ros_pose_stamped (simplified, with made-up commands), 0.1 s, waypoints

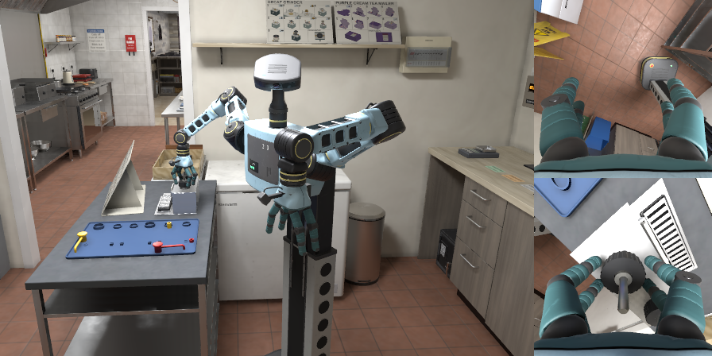R 136 -645 144, 0 0 -100, 43 -90 0, 55, tips 19 -35 131, 19 36 131, -19 36 132, -19 -36 132. L 345 478 367, 0 0 -100, 0 -100 0, 112, tips 19 66 131, 19 -66 131, -19 -66 131, -19 66 131. Base. Camera 916 1228 820, -53 -79 -31, -83 55 1
right_pose: {position: {x: 0.1357, y: -0.6447, z: 0.1444}, orientation: {x: -0.975, y: -0.221, z: -0.001, w: 0.001}}
right_gripper: {position: 0.0553}
right_thumb: {thumb_x: 0.0188, thumb_y: -0.0355, thumb_z: 0.1311}
right_index: {index_x: 0.0186, index_y: 0.0360, index_z: 0.1312}
right_middle: {middle_x: -0.0186, middle_y: 0.0355, middle_z: 0.1316}
right_ring: {ring_x: -0.0186, ring_y: -0.0360, ring_z: 0.1315}
left_pose: {position: {x: 0.3445, y: 0.4784, z: 0.3675}, orientation: {x: 1.000, y: 0.000, z: -0.001, w: 0.001}}
left_gripper: {position: 0.1117}
left_thumb: {thumb_x: 0.0186, thumb_y: 0.0661, thumb_z: 0.1310}
left_index: {index_x: 0.0186, index_y: -0.0661, index_z: 0.1310}
left_middle: {middle_x: -0.0186, middle_y: -0.0661, middle_z: 0.1310}
left_ring: {ring_x: -0.0186, ring_y: 0.0661, ring_z: 0.1310}
base: {forward: 0.0000, left: 0.0000, turn_left: 0.000}

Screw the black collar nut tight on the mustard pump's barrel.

right_pose: {position: {x: 0.1357, y: -0.6448, z: 0.1446}, orientation: {x: -0.904, y: -0.428, z: -0.001, w: 0.002}}
right_gripper: {position: 0.0563}
right_index: {index_x: 0.0186, index_y: 0.0359, index_z: 0.1303}
right_middle: {middle_x: -0.0186, middle_y: 0.0355, middle_z: 0.1317}
right_ring: {ring_x: -0.0186, ring_y: -0.0360, ring_z: 0.1316}
left_pose: {position: {x: 0.3452, y: 0.4782, z: 0.3673}, orientation: {x: 1.000, y: 0.000, z: -0.001, w: 0.000}}
base: {forward: 0.0000, left: 0.0001, turn_left: 0.000}
